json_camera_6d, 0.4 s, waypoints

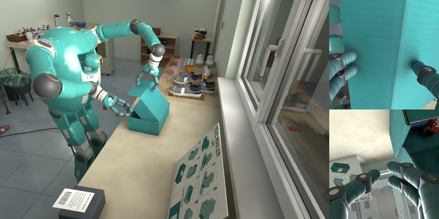R -199 18 1091, 81 56 15, 27 -60 75, 9, tips 0 -14 145, 12 12 147, -12 13 146. L -114 -141 1220, -33 78 53, 91 41 -2, 78, tips 0 48 146, 12 -47 147, -12 -47 147. Base. Camera 1476, 6 -87 -49
{"right": {"position": [-0.199, 0.018, 1.091], "rotation": [-0.514, 0.571, 0.641, 0.271, -0.600, 0.752], "gripper": 0.009, "thumb": [0.000, -0.014, 0.145], "index": [0.012, 0.012, 0.147], "middle": [-0.012, 0.013, 0.146]}, "left": {"position": [-0.114, -0.141, 1.220], "rotation": [0.233, -0.475, 0.849, 0.914, 0.406, -0.023], "gripper": 0.078, "thumb": [0.000, 0.048, 0.146], "index": [0.012, -0.047, 0.147], "middle": [-0.012, -0.047, 0.147]}, "base": [0.000, 0.000, 0.000]}

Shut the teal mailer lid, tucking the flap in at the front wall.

{"right": {"position": [-0.183, 0.039, 1.087], "rotation": [-0.684, 0.425, 0.592, 0.127, -0.731, 0.671], "gripper": 0.000, "thumb": [0.000, -0.007, 0.146], "index": [0.012, 0.004, 0.147], "middle": [-0.012, 0.006, 0.147]}, "left": {"position": [-0.115, -0.141, 1.220], "rotation": [0.233, -0.475, 0.848, 0.913, 0.407, -0.023], "gripper": 0.078, "thumb": [0.000, 0.048, 0.146], "index": [0.012, -0.047, 0.147], "middle": [-0.012, -0.047, 0.147]}, "base": [0.000, 0.000, 0.000]}
